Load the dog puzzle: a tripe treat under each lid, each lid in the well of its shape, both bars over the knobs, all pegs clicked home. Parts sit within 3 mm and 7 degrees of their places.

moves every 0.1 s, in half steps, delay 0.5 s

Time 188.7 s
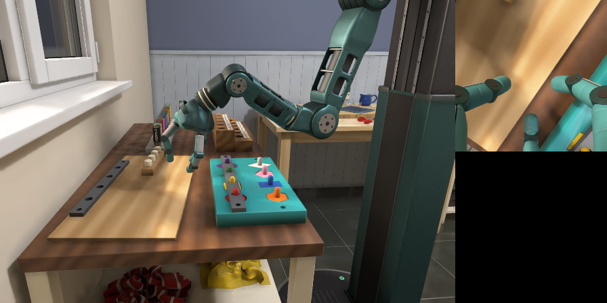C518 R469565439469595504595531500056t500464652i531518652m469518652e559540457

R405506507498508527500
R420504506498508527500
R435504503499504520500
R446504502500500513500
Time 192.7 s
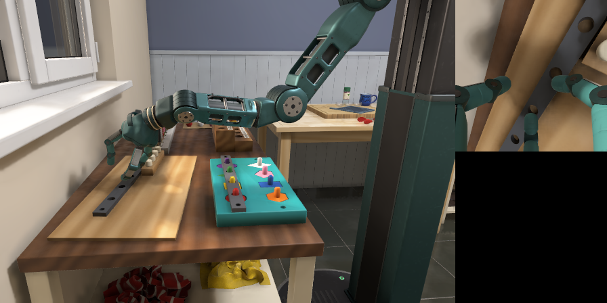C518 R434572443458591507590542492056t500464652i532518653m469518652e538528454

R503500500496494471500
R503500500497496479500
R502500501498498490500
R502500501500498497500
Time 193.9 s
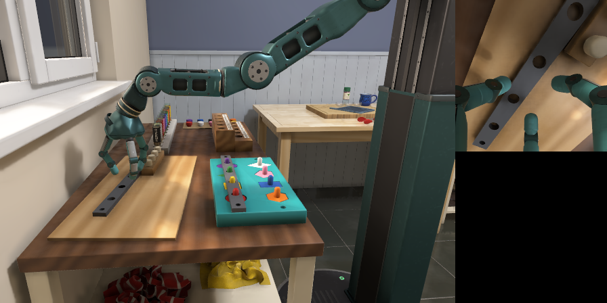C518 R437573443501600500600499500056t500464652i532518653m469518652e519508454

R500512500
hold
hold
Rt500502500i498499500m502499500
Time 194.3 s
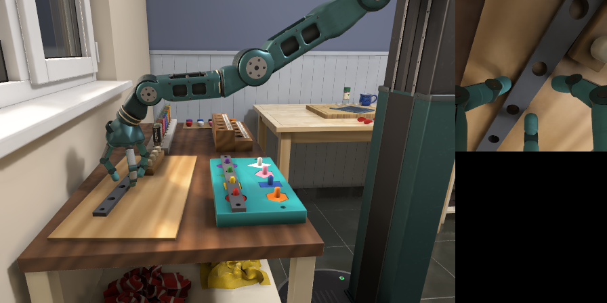C518 R436579444500600500600500495056t500464652i532518653m469518652e516505454

Rt500508500i496498500m504498500
Rt500504500
Rt500504500i496498500m504498500
Rt500504500i496498500m504498500
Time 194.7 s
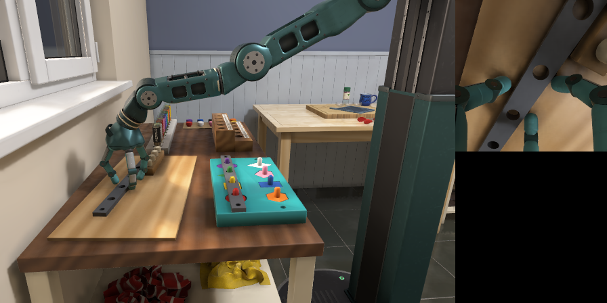C518 R436580444500600500600500495055t500464652i531518652m469518652e516504454

Ri496498500m504498500
Rt500499500i496498500m504498500
Ri496498500
Rt500504499i497498499m504498499
Rt500508498i493496497m507496497
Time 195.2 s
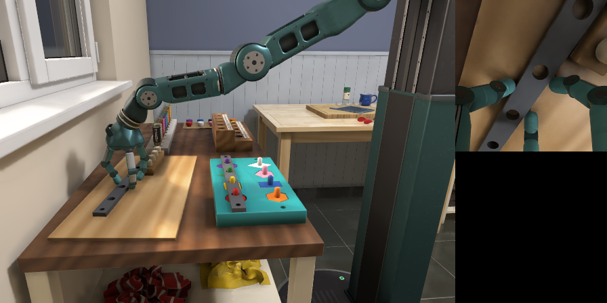C518 R436580444500600500600500495046t500470652i528516652m473516652e516504454

R500504500t500511497i490494496m510494496
R502492501
R503474500
R500448500i494496498
R503432500m506496498
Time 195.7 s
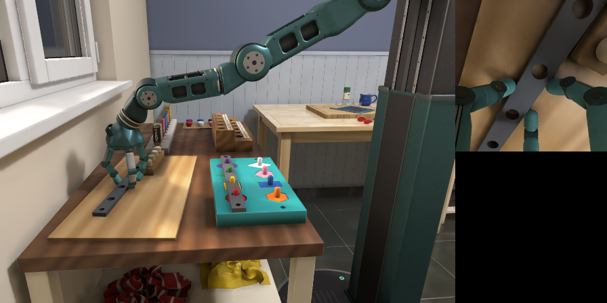C518 R436580443500600500600500495041t500471652i525514652m475514652e516504454

R523432498
R548444499
R576464496500496500500
R596482495500494500500
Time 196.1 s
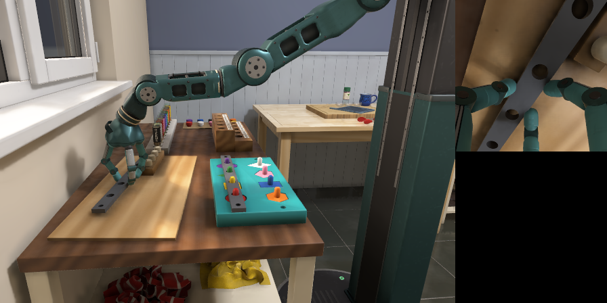C518 R436575443500600500600500495037t500471653i522513651m478513651e518507454

R609494495500494497500
R612498495500494497500
R614502494t500511496i495496498m505495498
R614502494501496498500i495496498m505495498
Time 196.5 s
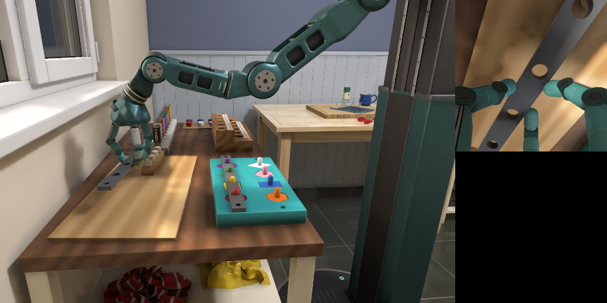C518 R443563443499600500600501495037t500471653i522513651m478513651e523514454

R614502494501494498500i496495498m505495498
R613502493500494497500i496495498m505495497
R612500495500496497500i496495498m505495497
R612500495500496497500i496495498m505495498
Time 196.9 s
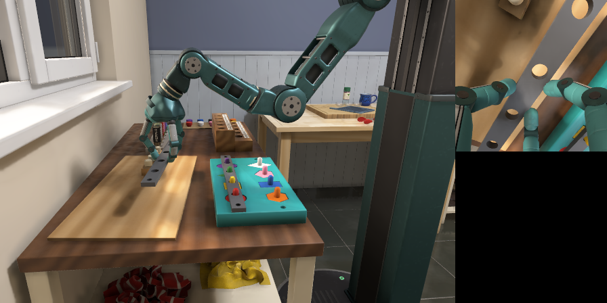C518 R469562442499600499600501500037t500471653i522513651m478513651e545533456

R612502495500494497500i496495498m505495498
R610502493501494498500i496495498m504495498
R599502494501494498500i496495498m505494498
R588504495500494497500i496494498m504494498
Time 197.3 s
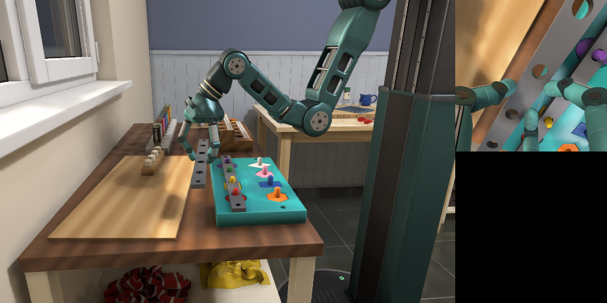C518 R490562440499600500600501503037t500471652i522513651m478513651e559540457

R569508495i496494498m504494498
R555512497i496494498m504494498
R537516500i497494498m504494498
R521518500i497494498m504494498
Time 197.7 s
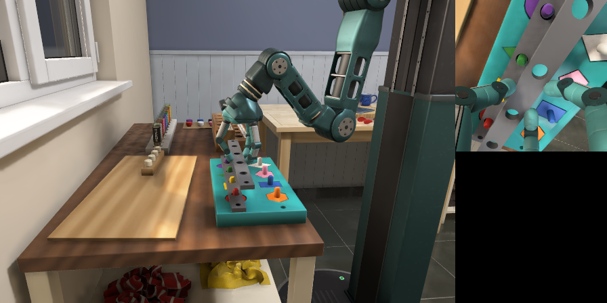C518 R517562439499600500600501508037t500471652i522513651m478513651e581545463

R508512499i497494498m504494498
Ri497494498m504494498
Ri497494498m504494498
Ri497494498m504494498
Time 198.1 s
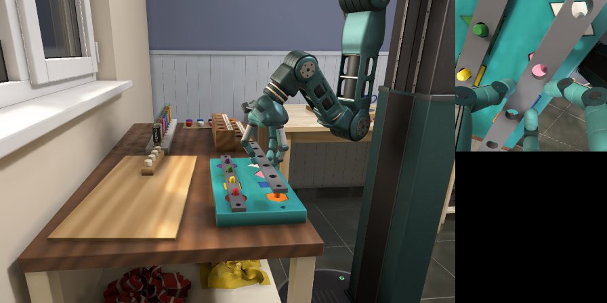C518 R528563438500600500600500509037t500471652i522513651m478513651e589546467

R500500500i497494498m503494498
R503506500500500503500t500512496i497494498m503494498
R503512500499500507500i497494498m503494498
R502516501i497494498m503494498
R502518501i497494498m503494498
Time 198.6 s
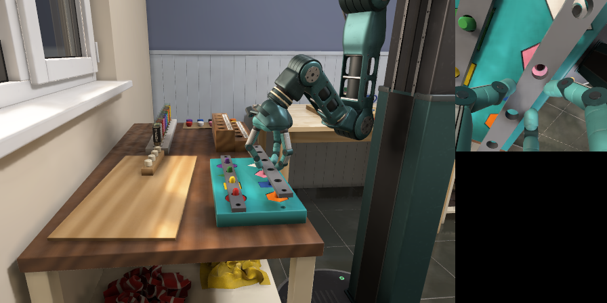C518 R530566438501600500600500509037t500471652i522513651m478513651e593546469

R500520500i498494498m503494498
R500520500i498494498m503494498
R500518500i498494498m503494498
R500514500i498494499m503494499
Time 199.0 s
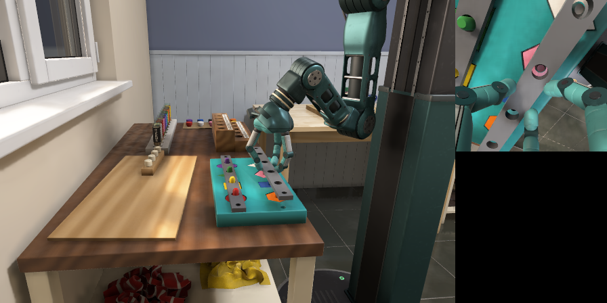C518 R530567438498600500600502509037t500471652i522513651m478513651e595546471

R500508500i498494499m503494499
Ri498494499m503493499
Ri498494499m503493498
Ri498494499m503493498
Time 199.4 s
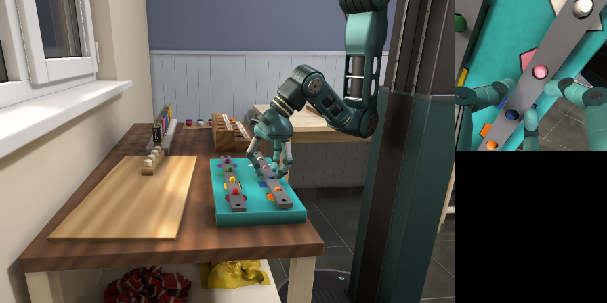C518 R530572438498600500600502509037t500471652i522513651m477513651e598545473

Rt500509497i498495499m502495499
Rt500503499i499498500m501498500
R500498500t500499500i501500500m499500500
Rt500499500i501501500m499501500
Rt500499500i502501500m498501500
R500500500t500498500i503502500m497502500
Rt500497500i504503500m496502500
hold
Rm497502500
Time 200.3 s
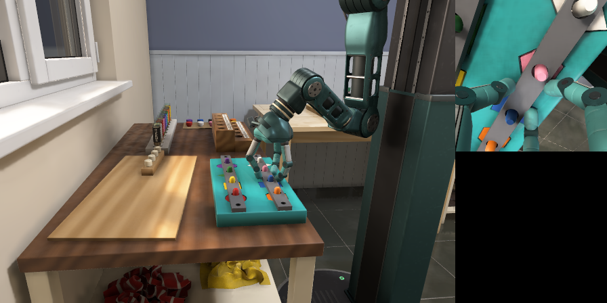C518 R530573438497600499600503509039t500470653i523513652m477513652e599545473

Ri502501500
Ri502501501
R500498500
Rm499501501
R500498500m499501500
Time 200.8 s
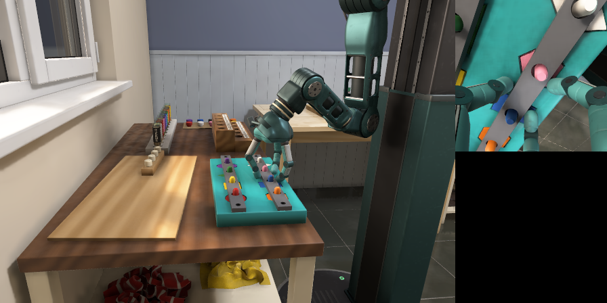C518 R530573438497600499600503509049t500466653i528516652m472516652e599545473

R500496500
R500488500
R497476500
R482464506
R463458510500502500500
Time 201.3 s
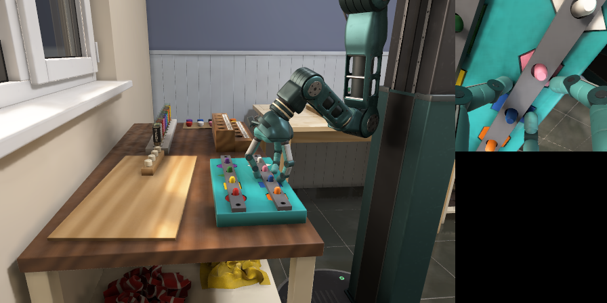C518 R530573438497600499600503509052t500466653i529517652m471517653e599545473

R439466517500508500500
R421482522501512498500
R406496528501512498500
R399500530501512498500
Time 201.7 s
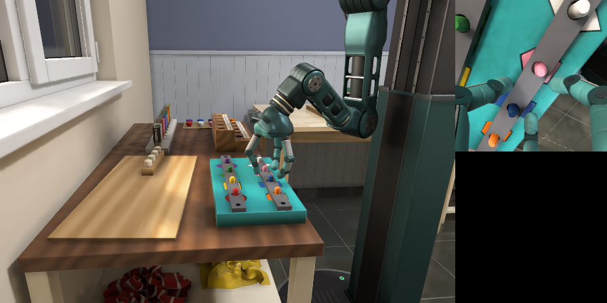C518 R529568439497600499600503509052t500466653i529517653m470517652e596545471

R396502530500512500500
R395504532500512500500
R395504532500512500500
R396502530500512500500
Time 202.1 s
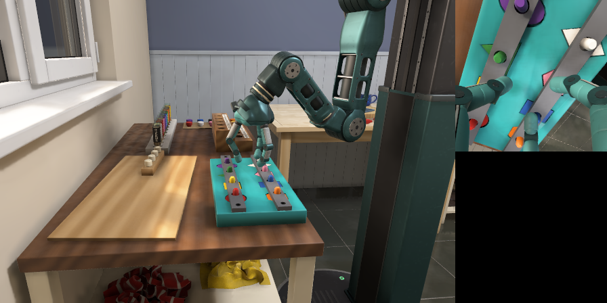C518 R516563443498600500600502503052t500466653i529517653m470517652e585546465

R396502530502512501500
R396504530502512501500
R396504530499512502500
R397504529499512502500
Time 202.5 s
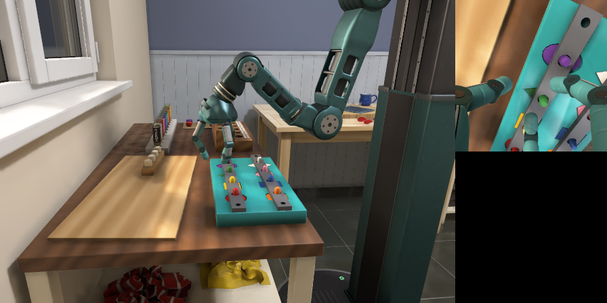C518 R490564451500600500600500493052t500466653i529517653m470517652e563542461

R407504526502514501500
R420504521502514501500
R433504517
R447506513500504503500
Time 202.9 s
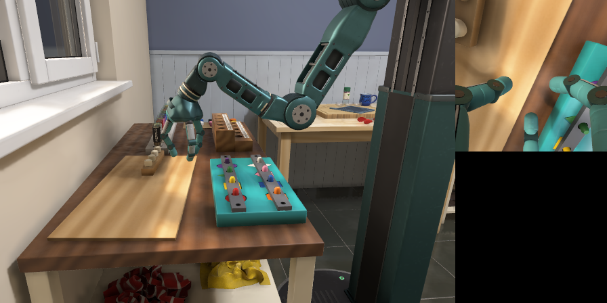C518 R468565458501600499599499484052t500466653i529517653m470517652e545534462

R463510510
R476510506
R487506503
hold
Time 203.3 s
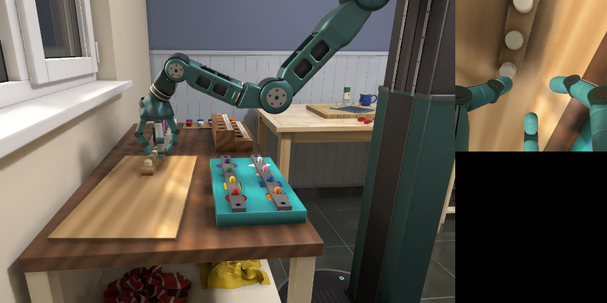C518 R451565463501600500597499476052t500466653i529517653m470517652e533526463

hold
hold
R500506500
R502512501
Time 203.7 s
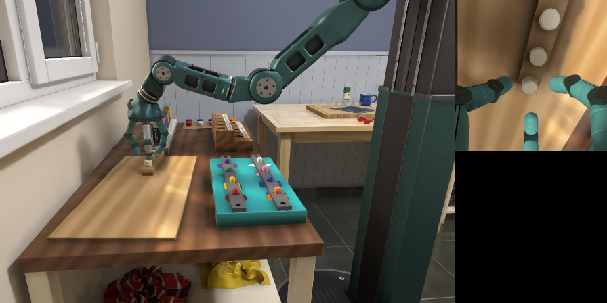C518 R444567465501600500597499475052t500466653i529517653m470517652e526519464

R502520501
R502526501
R500524500
R500516500
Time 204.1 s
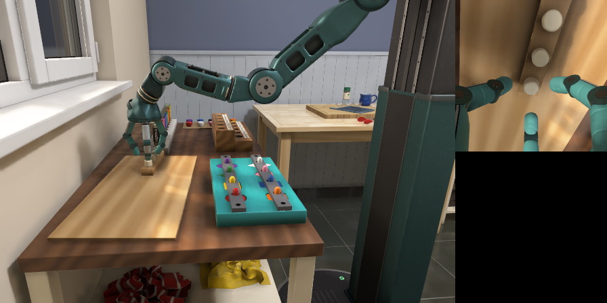C518 R444568465500600500597500475052t500466653i529517653m470517652e526519464

R500508500
hold
hold
hold
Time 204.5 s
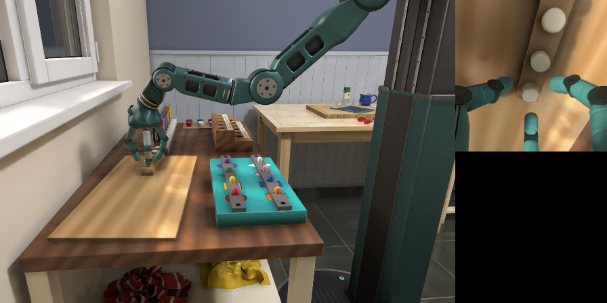C518 R444573465500600500597500475052t500466653i529517653m470517652e527520464

Rt500506499i496497500m504498500
hold
Rt500506500i496497500
Rt500504500i496497500m504498500
Rt500504500i496497500m504498500
Rt500505500i496497500
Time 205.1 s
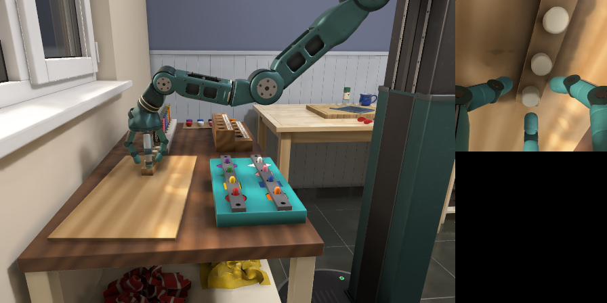C518 R444574465500600500597500475052t500466653i529517653m470517652e527520464

Rt500505500i495497500m504498500
Rt500505500i496497500m504498500
Rt500505500i495497500
Rt500505500i495497500m504498500
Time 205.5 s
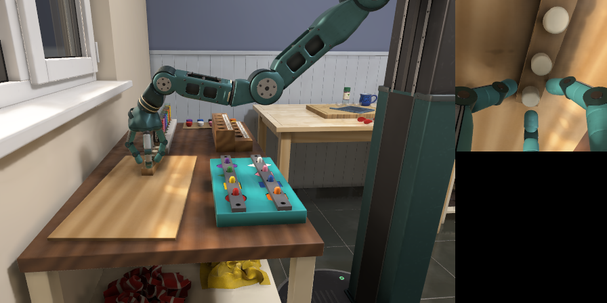C518 R444574465500600500597500475039t500473652i524514653m475515652e527520464

Rt500505500i495497500m504498500
Rt500505500i495497500m504498500
Rt500505500i495497500m504498500
Rt500507497i490494495m509495496
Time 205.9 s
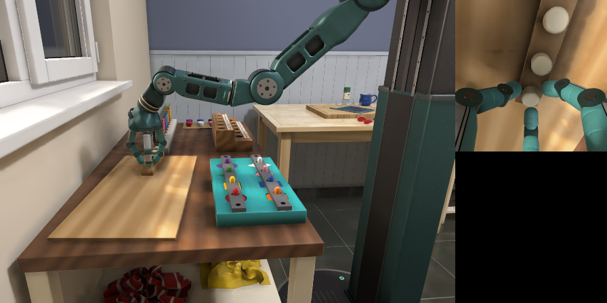C518 R444574465500600500597500475029t500478652i519511653m479512652e527520464

Rt500522487i472484479m527484481
Rt500534474i459476458m541476462
R500494500t500537470i457475452m544475455
R500484500t500536471m543475456
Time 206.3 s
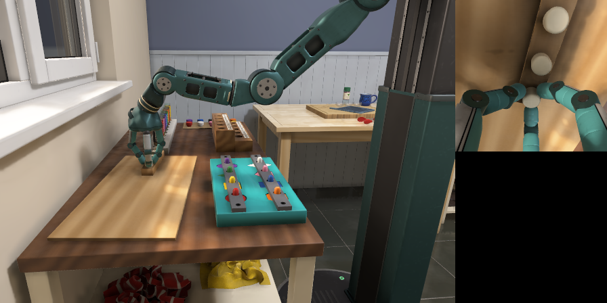C518 R444574465500600500597500475018t500485653i514508654m482510653e527520464

R503466497t500535472i458476454
R509448492t500534473
R521446478
R538460461
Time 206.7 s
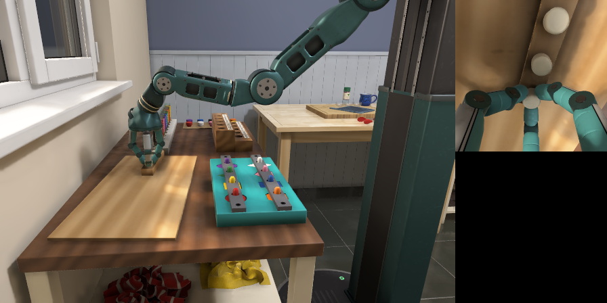C518 R444573465500600500597500475013t500487651i512507652m484509651e527520464

R555476441
R566486428
R573494423
R576498422
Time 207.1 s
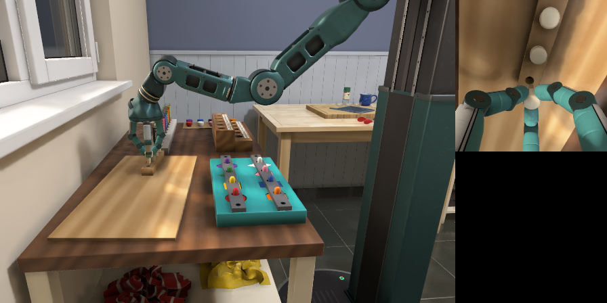C518 R445565464500600500597500475013t500488651i512507652m484509651e527520463

R574498424
R573498423
R573498423
R573496423
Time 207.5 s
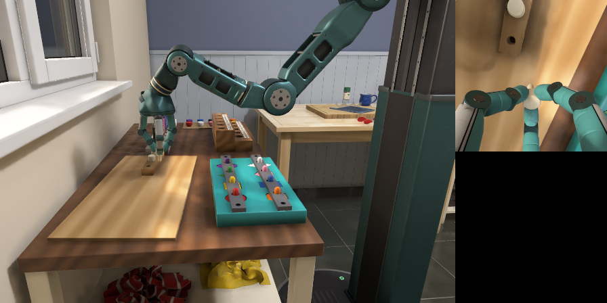C518 R457560451500600500597500475013t500488651i512507652m484509651e534526458

R574496421
R576498422
R574498424
R572496424
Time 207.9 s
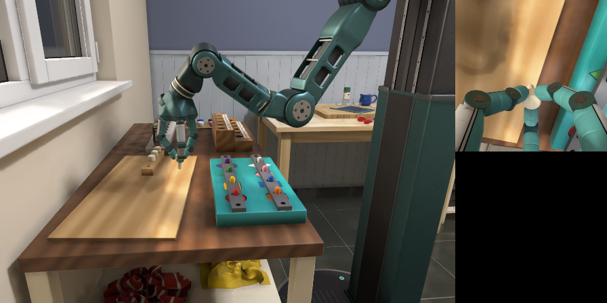C518 R476560431500600500597500475013t500488651i512507652m484509651e547533449

R566498430i457477454
R555502441i457477454m544475455
R546506452i457477454
R538512461i457477454m544475455
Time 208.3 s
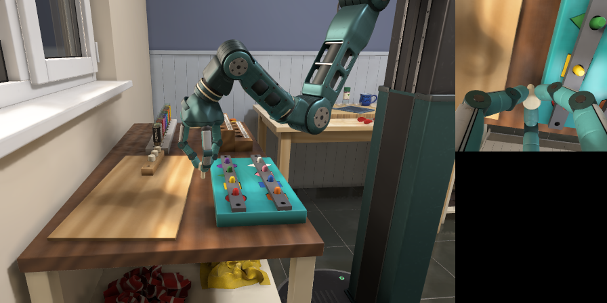C518 R492559414500600500597500475013t500488651i512507652m484509651e555536443

R529518472i457477454m544475455
R517520483500498497500i457477454m544475455
R506516492i457477454m544475455
R501510498i457477454m544475455
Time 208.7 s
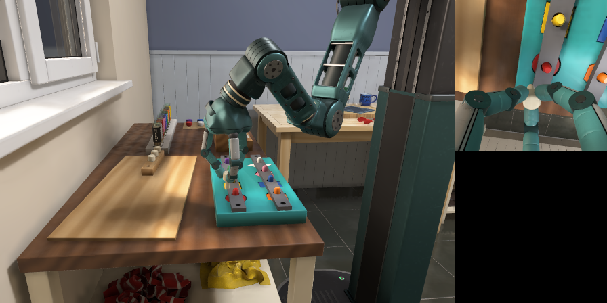C518 R504559401500600500597500475013t500488651i512507652m484509651e560536437

R500502500i457477454m544475455
Rt500534474i457477454m544475455
Ri457477454m544475455
Ri457478454m544475455
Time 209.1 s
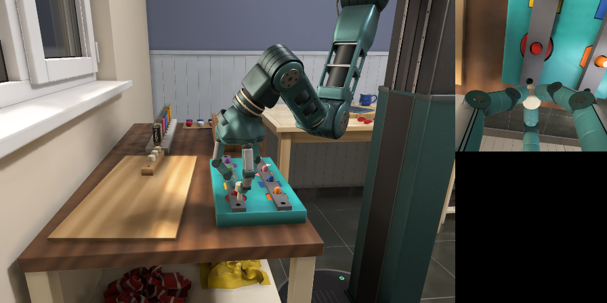C518 R508563397501600500597499476013t500488651i512507652m484509651e563536437

Ri457478454m544475455
R496504502498500496500i457478454m544476455
R492508504497500495500i457478454
R492512504498500496500i457478454
R496514502500500497500i457478454m544476455
R502512501i457478454m544476455
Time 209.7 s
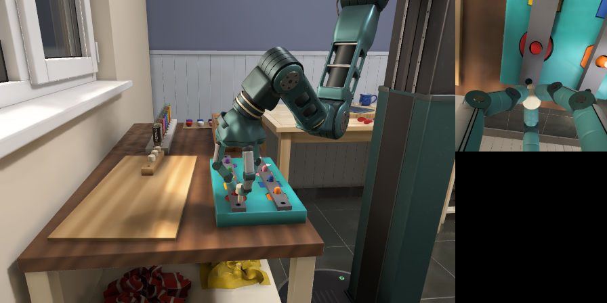C518 R509563397501600500597499476013t500488651i512507652m484509651e563536437

R503510500i457478454m544476455
Ri457478454m544476455
R500502500i457478454m544476455
Ri457478454m544476455
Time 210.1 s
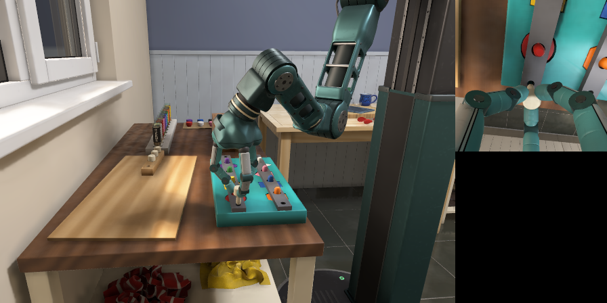C518 R507565397504600499597496476013t500488651i512507652m484509651e562536437

Ri457478454m544476455
R500502500t499533474i457478454m544476455
R500506500t499533474i457478454m544476455
R500512500t499533474i457478454m544476455
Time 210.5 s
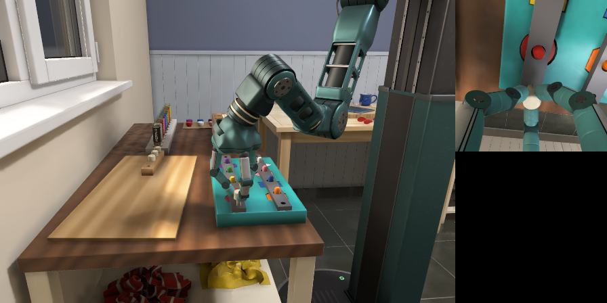C518 R508567397504600499597495476013t500488651i512507652m484509651e562537438

R500518500i457478455m544476455
R500524500t499533475i457478455m544476455
R498524499t499533475i457479455m544476455
R500524500t499533475i457479455m544476456
R500528500t499533475i457479456m544476456
R498532499t500534473m543475458
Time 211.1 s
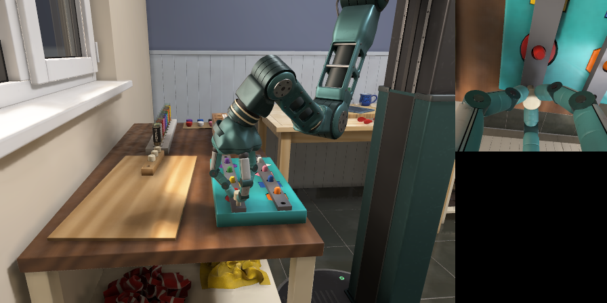C518 R508567397504600499597496476013t500488651i512507651m484509651e562537438

hold
R500520497
hold
hold
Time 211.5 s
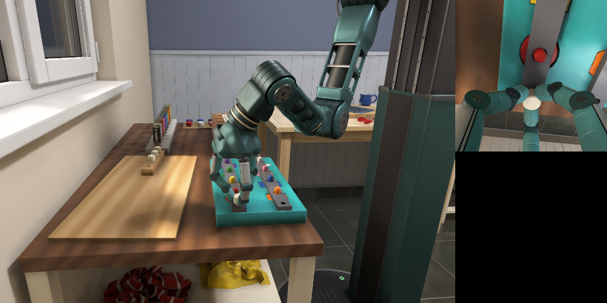C518 R508570397503600498597496476013t500488650i512507651m484509651e563537439

R500508497
R500496497
R500494497
hold
hold
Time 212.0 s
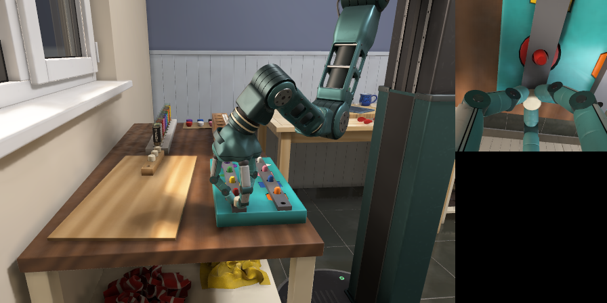C518 R508571397504600498597496476013t500488650i512507651m484509651e563537439

Rt500519489i475485482m526485483
Rt500501500i499500500m501500500
Rt500499500i501500500m499500500
Rt500499499
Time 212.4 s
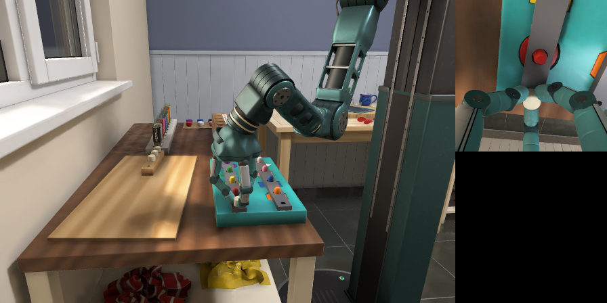C518 R508571397505600499597495476013t500488650i512507651m484509651e563537439

Rt500499499i500500499m499500499
Rt500499499i501500499m498501499
Rt500493500i505503499m495503500
Rt500492501i507504500
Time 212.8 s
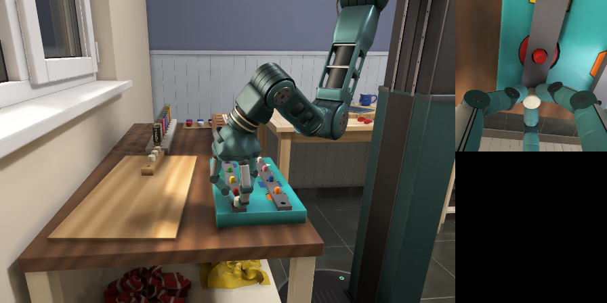C518 R508570397504600499597495476018t500485652i514508652m482510652e563537439

Rm498501501
Ri503502501m501500501
R499496502t500499501
R499486502i499500500
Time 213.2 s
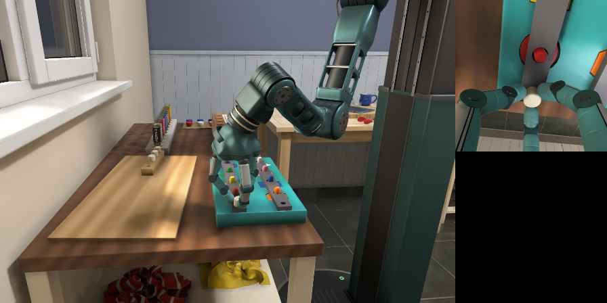C518 R508570397504600499597496476021t500484651i516509652m481511651e563537439

R492474509
R479468524
R466472544500502500500
R451484561500504500500
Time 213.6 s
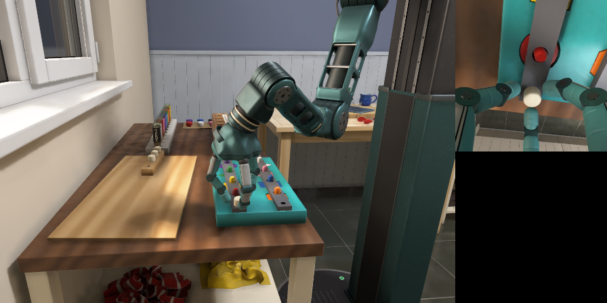C518 R508570397504600499597495476033t500476652i522513652m478512652e563537439

R441496573500506500500
R434502578502506501500
R433504580502506501500
R433504582502506501500
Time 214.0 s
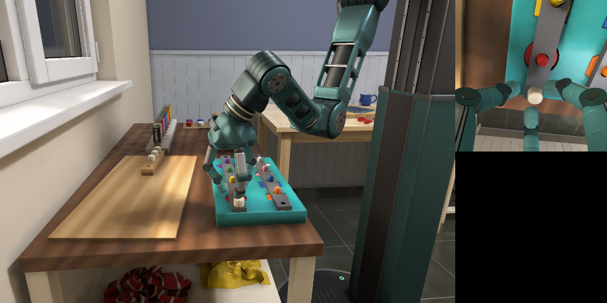C518 R503564402504600498597496475032t500476652i521512652m479512653e560536439

R433504582
R433504582500504503500
R435504581500506503500
R433504580502506504500
